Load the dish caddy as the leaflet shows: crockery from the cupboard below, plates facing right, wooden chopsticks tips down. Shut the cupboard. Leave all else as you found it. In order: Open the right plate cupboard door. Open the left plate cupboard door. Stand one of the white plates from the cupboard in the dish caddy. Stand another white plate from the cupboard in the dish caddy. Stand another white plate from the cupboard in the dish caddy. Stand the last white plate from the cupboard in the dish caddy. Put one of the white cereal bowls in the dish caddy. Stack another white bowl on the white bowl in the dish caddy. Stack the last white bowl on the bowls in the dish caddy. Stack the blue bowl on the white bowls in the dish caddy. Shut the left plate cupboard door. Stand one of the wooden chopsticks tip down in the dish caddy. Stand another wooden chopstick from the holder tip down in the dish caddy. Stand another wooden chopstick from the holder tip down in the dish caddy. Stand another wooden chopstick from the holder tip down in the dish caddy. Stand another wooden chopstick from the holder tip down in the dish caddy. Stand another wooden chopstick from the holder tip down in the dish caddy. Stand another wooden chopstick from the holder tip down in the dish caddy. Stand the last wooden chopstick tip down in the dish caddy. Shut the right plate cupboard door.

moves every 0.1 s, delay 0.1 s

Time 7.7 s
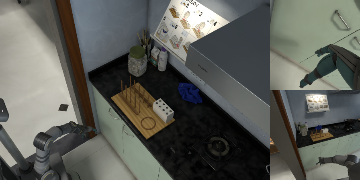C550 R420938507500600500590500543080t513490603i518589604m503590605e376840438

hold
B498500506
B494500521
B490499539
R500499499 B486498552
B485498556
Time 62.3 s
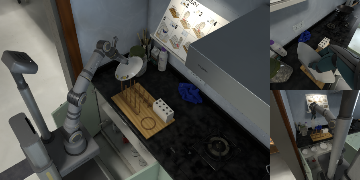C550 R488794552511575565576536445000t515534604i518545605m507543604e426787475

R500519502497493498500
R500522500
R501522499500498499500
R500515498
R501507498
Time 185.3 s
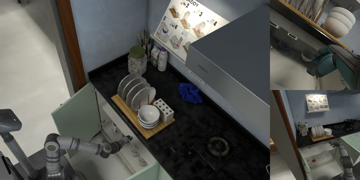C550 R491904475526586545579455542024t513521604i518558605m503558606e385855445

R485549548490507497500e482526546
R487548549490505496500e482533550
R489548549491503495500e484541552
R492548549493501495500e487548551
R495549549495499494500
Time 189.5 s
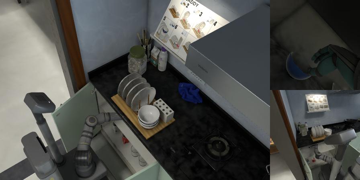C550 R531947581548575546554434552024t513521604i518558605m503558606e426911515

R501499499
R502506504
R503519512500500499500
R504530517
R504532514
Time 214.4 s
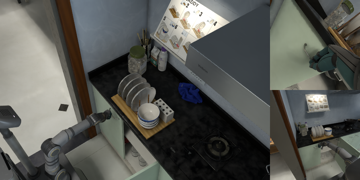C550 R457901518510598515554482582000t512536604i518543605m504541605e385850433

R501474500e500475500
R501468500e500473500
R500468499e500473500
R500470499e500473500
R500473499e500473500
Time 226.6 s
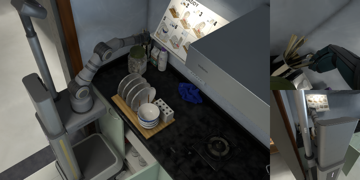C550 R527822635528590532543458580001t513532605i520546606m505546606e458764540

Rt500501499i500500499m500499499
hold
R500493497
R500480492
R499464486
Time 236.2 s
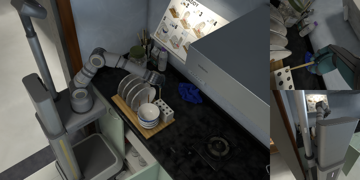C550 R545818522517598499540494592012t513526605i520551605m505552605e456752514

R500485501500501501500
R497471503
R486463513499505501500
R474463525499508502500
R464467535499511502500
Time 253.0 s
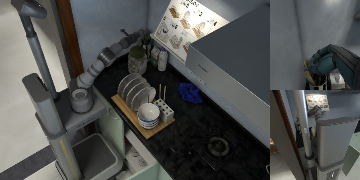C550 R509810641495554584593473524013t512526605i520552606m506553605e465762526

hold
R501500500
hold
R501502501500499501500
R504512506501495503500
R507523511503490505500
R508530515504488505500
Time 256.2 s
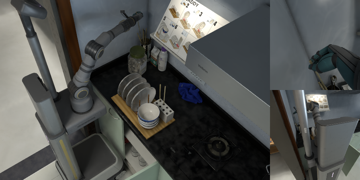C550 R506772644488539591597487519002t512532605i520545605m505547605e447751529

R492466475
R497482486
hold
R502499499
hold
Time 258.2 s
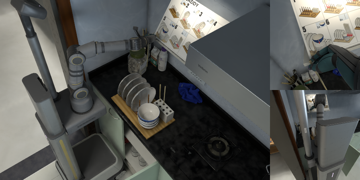C550 R526763569488551585599506510002t512532605i520545605m505547605e428742509

R539516440501505498500
R540518441501505498500
R540519442502505496500
R540520443502505496500
R539521442503506495500
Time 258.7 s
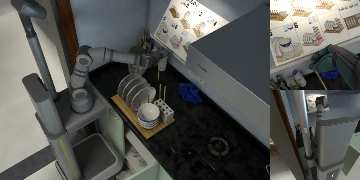C550 R543770544495550587600503504002t512532605i520545605m505547605e439745509

R537522441504506495500
R531525440505506496500
R524528439506505498500
R512532441507505502500
R502536447508503505500
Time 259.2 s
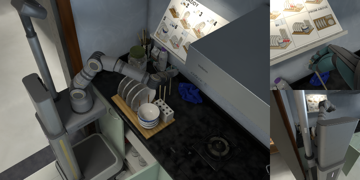C550 R556779522504545589600498497002t512532605i520545605m505547605e455751506

R497540463506502505500
R497540480
R499530494t500506498
hold
hold
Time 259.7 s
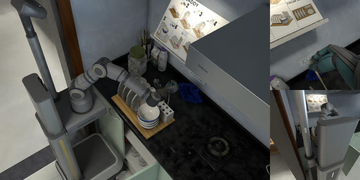C550 R556794507504538592600503494002t512532605i520545605m505547605e461756500

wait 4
R500499501
hold
hold
hold
R499503500
R498506499
R498508499
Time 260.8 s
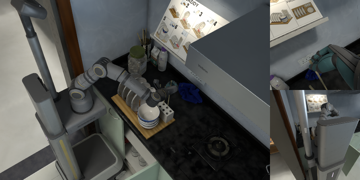C550 R556795508504538592600503494001t512532604i520545605m505547605e462756500

R499509499
R500510500
R500512500
R500509501
hold
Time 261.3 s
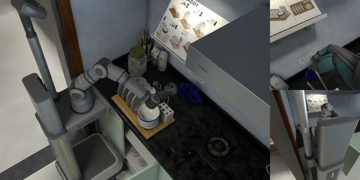C550 R555799507504538592600503494001t512532604i520545605m505547605e462757500

R500502501
hold
hold
hold
R501513500
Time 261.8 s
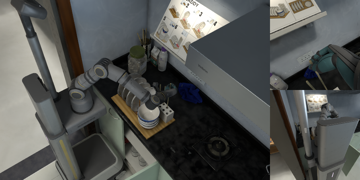C550 R555801508504538592600503494001t512532604i520545605m505547605e463757500

R501527501
R502538501
R502540501
R501535501
R500527500t500504499m500499500
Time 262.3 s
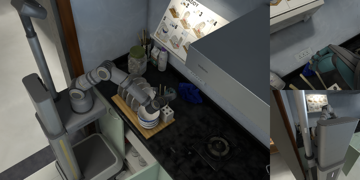C550 R556811508504538592600503494001t512532604i520545605m505547605e466760499

R500516500t500501500i500499500
Rt500499500i500501500m500501500
Rt500499500i500501500m500501500
Rt500498500i500502500m500502500
Rt500498500i500503500m500503500
Rt500496500i500504500m500504500
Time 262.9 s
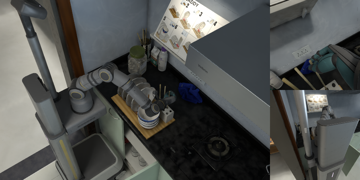C550 R556818508504538592600503494005t512530605i520547606m505548605e469763498

Rt501497500i500505500m500502500
Rm500501500
hold
R500497500
R500484497
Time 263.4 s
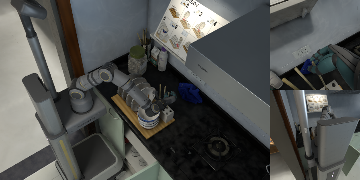C550 R556818508504538592600503494012t512527605i520552606m505552605e469763498

R499470497
R496464512501498498500m500501500
R493468533501495496500
R489478554501493495500
R487486564500492494500
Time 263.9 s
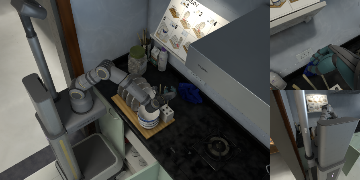C550 R555810509504538592600502495013t513526605i520552606m505552605e464759500

R484494569500492495500
R482499569499491495500e487489521
R481502570499491496500
R480503570499492496500
R480502569499492495500
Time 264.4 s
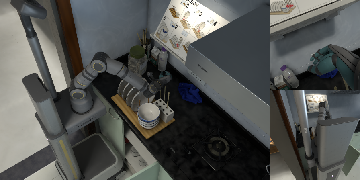C550 R548805539495538592600494508013t513526605i520552606m505552605e458753508

R479502569499492495500
R479501569498493495500
R478502569498493495500
R478502569498493495500
R478502568498493495500
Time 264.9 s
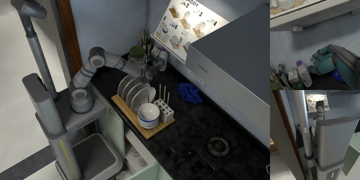C550 R539806565489540591598488518013t513526605i520552606m505552605e454751515

R478503568498493494500
R477503568498494494500
R477503568498494494500
R476503568498494495500
R476502567498494495500
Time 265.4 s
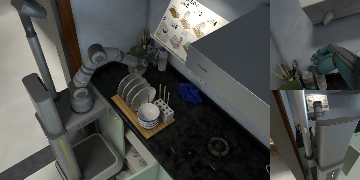C550 R530808594483544588594481528013t513526605i520552606m505552605e453752522

R476502567498494494500
R475503567498495494500
R474503567498495494500
R472505566498495494500
R473506562498496495500
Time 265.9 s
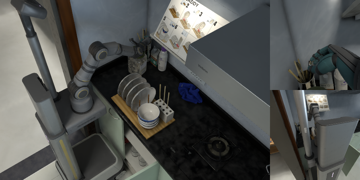C550 R518809625479549585589474537013t513526605i520552606m505553605e454756532

R480505543
R490503522500499498500
hold
hold
R501499499500500500500
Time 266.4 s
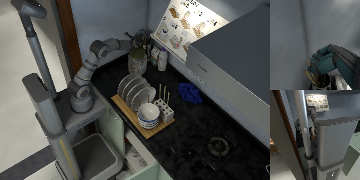C550 R510811642478551583586470541013t513526605i520552606m505552605e453760539

hold
hold
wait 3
R501500498
hold
hold
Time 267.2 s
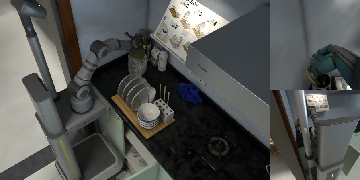C550 R510811642478551583586470541013t513526605i520552606m505552605e453760539

hold
hold
R499510507498503500500
R497520515497506501500
R496527521496507501500
R497526521
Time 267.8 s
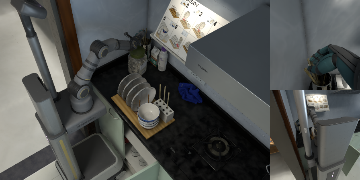C550 R510815644481553583588471539013t513526605i520552606m505553605e453761541

R499521516498503500500
R500515511
R501508506
hold
R500501501
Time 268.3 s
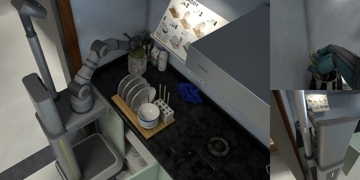C550 R510823650484555582589472536013t513526605i520552606m505552605e453767548

Rt500504500i500496500m500497500
Rt500506500i500494500m500495500
Rt500506500i500494500m500495500
Rt500506500i500493500m500495500
R500497499t500506500i500497500m500495500
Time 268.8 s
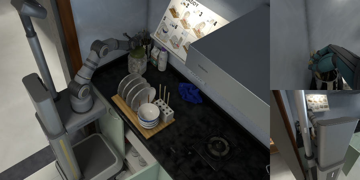C550 R509823650484555582589472536004t513531605i520548606m505548606e453767548

R497488500t500504499i499497499m500498499
R494477501501501501500t501505498i499496498m500498498
R494462501502502503500i499499498
R496451500503504505500i500500499m500499499
R499444499504505508500
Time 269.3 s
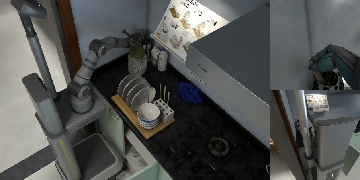C550 R508815651484553583590473535001t512532605i520544606m505547605e451764547

R500440499505506509500
R502439498505507509500
R505439497504507509500
R509441494504507510500
R512441490504507509500
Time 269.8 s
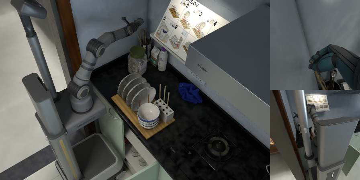C550 R508790651485546587595483525001t513533605i520546606m505547605e449757539

R511441483504507509500e513495474
R507442477504506509500e504491475
R502444474504505509500e497489476
R501448474503505509500e497490478
R500464481502504506500e499494485
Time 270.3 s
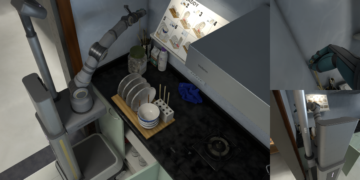C550 R512766643488540591599495515001t513533605i520546606m505547605e454754528

R501480489
hold
hold
hold
R500489484498507499500
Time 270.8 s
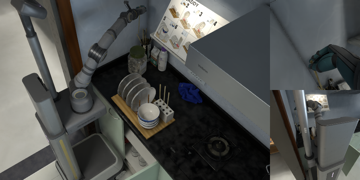C550 R512759639489538592599499512001t513533605i520546606m505547605e453753524

R499479467495514499500t500504498
R497475453493520499500
R497481448493523499500
R498493446493523500500t500503499
R498503445493523500500
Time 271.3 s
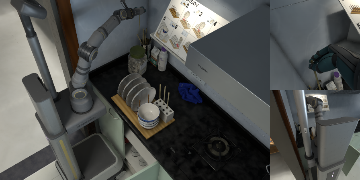C550 R511752627507544590600498493001t513533604i520546606m505547605e441746519

R501513443494523501500
R503521442495523501500
R506527441496523501500
R509531441497521500500
R513534443498519500500
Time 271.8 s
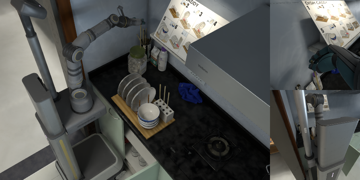C550 R513759601537550578591497459001t513532604i520546606m505547605e424742513

R517537445500516500500
R521539448501512501500
R525539449502508501500
R530538451502503502500
R534535452501499502500
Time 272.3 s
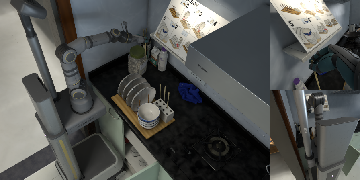C550 R521774578551550570582498442001t513532604i520546606m505547605e415742511

R539529452500495502500
R543523451500493501500
R544516449500491499500
R544511447500490498500
R541507444500490497500
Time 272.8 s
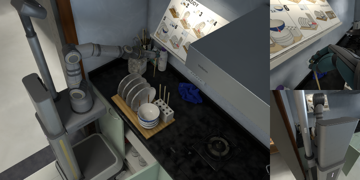C550 R538785558544550574586499449001t513532604i520546606m505547605e422742510

R539505442501491497500
R537503440501492497500
R535502439501493498500
R534501439501493499500
R532499439500493499500e536513477
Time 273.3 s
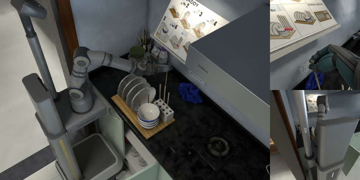C550 R554787534536548580592496461001t513532604i520546606m505547605e436744506

R529499438499493499500
R523499436498493500500
R510502440499492502500
R498507447499491504500
R493518465500493503500
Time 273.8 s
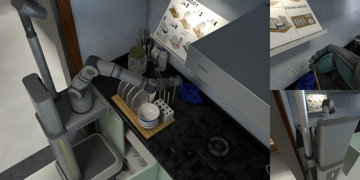C550 R563787508526549583596496472001t513532604i520546606m505547605e450750496

R495527482500496502500
R498524495
hold
hold
hold
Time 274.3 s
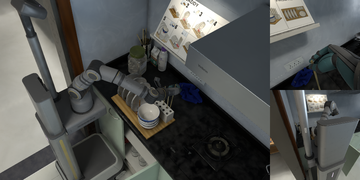C550 R561795501521550584597499476001t513532604i520546606m505547605e454753492

R501500501
hold
R501500501499500500500
R500501501497500500500
R500502502495500499500
R500503502495500499500
R500502502496500499500
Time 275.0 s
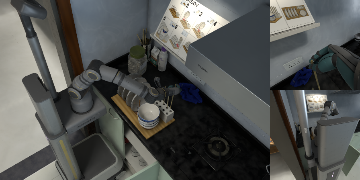C550 R561795501521551583597498476001t513532604i520546606m505547605e454753492

R500501502
hold
R501500501499500500500
hold
hold
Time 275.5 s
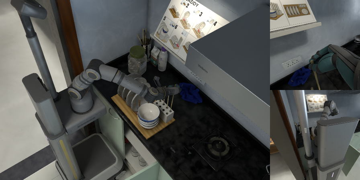C550 R561796502522555581597496477001t513532604i520546606m505547605e454752493

R500500499
R501501498
hold
R501503499
R500507500
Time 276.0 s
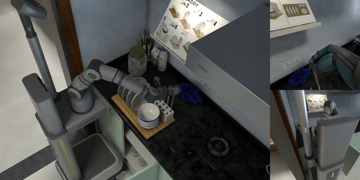C550 R561796501522555581597496477001t513532604i520546606m505547605e454753493

R500511501
R500510501
hold
hold
hold
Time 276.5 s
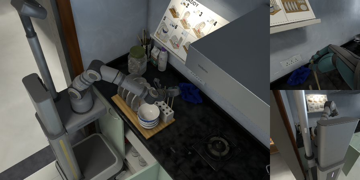C550 R561800501522555581597496477001t513532604i520546606m505547605e455753492

hold
hold
hold
R500500501
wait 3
R500514501
R500528501
R500539501
R500540500
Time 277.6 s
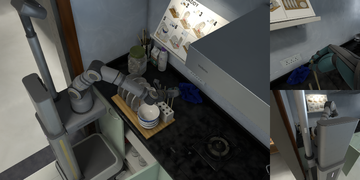C550 R561802502522555581597496477001t513532604i520546606m505547605e455754492

R500535500
R500528500t500502500i500499500
R500517501t500501500m500499500
Rt500499500i500501500m500501500
Ri500502500m500502500
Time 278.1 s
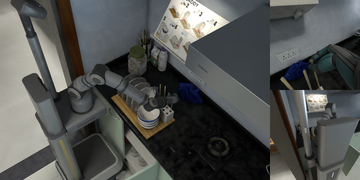C550 R561817502522555581597496477002t513532605i520546606m505547605e459757489

Rt500498500i500503500m500503500
Rt500497500i500503500m500503500
Rt500496500i500505500m500503500
hold
hold
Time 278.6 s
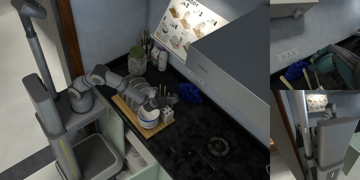C550 R561818502522555581597496477009t513529605i520550606m505551605e459757489

hold
R500497500
R499485497
R498471497500499499500
R495466513500496499500
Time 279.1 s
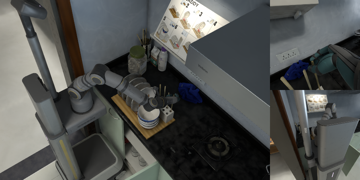C550 R561816501522555581597496477013t512527605i520552606m505552605e459757489

R492470534501492498500
R490480554501488499500
R488487563501486499500
R486494567501485499500
R485498568501485499500
